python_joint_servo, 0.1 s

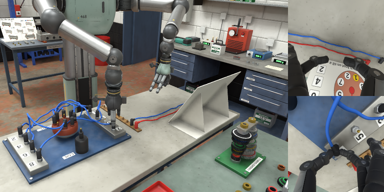R joints 82 14 -113 67 -64 5 -5, 584 -105 89, -3 2 -100, -87 50 4, 10, tips 0 -14 144, 23 77 145, 0 14 146, -23 78 145. L joints 92 50 -115 108 -66 -6 78, 477 270 155, 1 -1 -100, -36 93 -1, 31, tips 0 25 129, 23 -98 133, 0 -23 131, -23 -103 129. Torso joints 920. Base. Camera 1455 -569 672, -74 53 -41, 56 82 6
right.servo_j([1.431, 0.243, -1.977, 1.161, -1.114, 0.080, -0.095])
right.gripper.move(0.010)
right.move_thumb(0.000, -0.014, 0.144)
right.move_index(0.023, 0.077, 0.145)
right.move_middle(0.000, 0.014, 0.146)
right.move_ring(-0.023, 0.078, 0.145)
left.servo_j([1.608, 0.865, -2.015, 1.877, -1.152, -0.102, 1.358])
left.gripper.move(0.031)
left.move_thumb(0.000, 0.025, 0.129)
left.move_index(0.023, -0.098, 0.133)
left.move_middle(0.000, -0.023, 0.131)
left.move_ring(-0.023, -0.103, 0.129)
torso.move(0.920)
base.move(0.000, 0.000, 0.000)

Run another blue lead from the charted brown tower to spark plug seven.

right.servo_j([1.432, 0.242, -1.977, 1.158, -1.115, 0.081, -0.097])
right.move_thumb(0.000, -0.015, 0.144)
right.move_index(0.023, 0.078, 0.145)
right.move_middle(0.000, 0.015, 0.146)
left.servo_j([1.591, 0.962, -2.039, 1.822, -1.116, -0.098, 1.167])
left.move_thumb(0.000, 0.026, 0.130)
left.move_index(0.023, -0.102, 0.129)
left.move_ring(-0.023, -0.102, 0.129)
